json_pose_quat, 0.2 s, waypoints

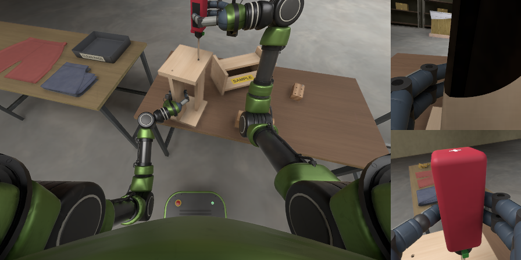R 636 -13 495, 58 80 -15, 81 -58 1, 35, tips 0 -22 142, 12 30 148, -12 30 148. L 631 71 169, 94 -35 0, -35 -94 2, 11, tips 0 19 144, 12 -9 145, -12 -10 146. Base. Head 0 60. Camera 96 0 701, 50 0 -87, 0 -100 0
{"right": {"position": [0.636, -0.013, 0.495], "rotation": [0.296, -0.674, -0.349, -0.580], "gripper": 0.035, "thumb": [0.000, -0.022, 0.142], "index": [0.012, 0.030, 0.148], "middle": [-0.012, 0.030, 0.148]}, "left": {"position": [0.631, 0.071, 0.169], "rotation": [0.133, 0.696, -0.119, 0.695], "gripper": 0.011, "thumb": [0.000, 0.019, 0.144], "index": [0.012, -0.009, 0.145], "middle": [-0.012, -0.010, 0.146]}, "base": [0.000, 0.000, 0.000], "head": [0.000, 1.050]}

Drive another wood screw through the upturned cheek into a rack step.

{"right": {"position": [0.640, -0.013, 0.481], "rotation": [0.292, -0.685, -0.343, -0.573], "gripper": 0.019, "thumb": [0.000, 0.008, 0.128], "index": [0.012, -0.004, 0.135], "middle": [-0.012, -0.005, 0.135]}, "left": {"position": [0.632, 0.072, 0.167], "rotation": [0.132, 0.697, -0.121, 0.695], "gripper": 0.000, "thumb": [0.000, -0.013, 0.128], "index": [0.012, 0.016, 0.130], "middle": [-0.012, 0.017, 0.130]}, "head": [-0.002, 1.051]}
